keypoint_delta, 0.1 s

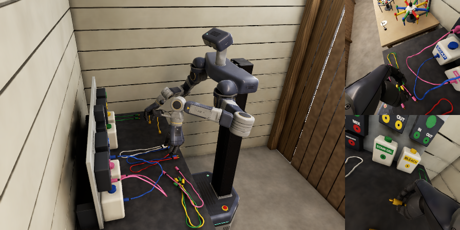R -145 928 1493, -5 98 -19, -100 -4 5, 8, tips 15 33 125, 25 57 126, 7 56 125, -10 42 56, -22 41 51. L -11 757 963, -37 89 28, -34 -41 85, 24, tips 15 -27 124, 24 -66 125, 6 -66 125, -10 -40 66, -21 -39 59. Base. Camera 1014, 1 51 86, 100 -2 0

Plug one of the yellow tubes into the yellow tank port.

R467495522484499497502499502t503523492i497487495m499490496r500500500l500500500 L500500500t500499500i500501500m500500500r500500500l500500499 B500500500
